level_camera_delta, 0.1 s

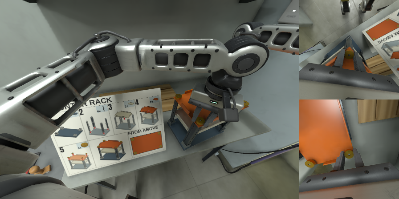R 328 281 395, 0 100 0, -32 0 95, 26. L 170 281 192, 0 100 0, -86 0 51, 27. Base. Camera 508, 0 69 72, 100 0 0

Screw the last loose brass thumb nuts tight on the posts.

R500500500500543500495 L500500500501534500494 B500500500
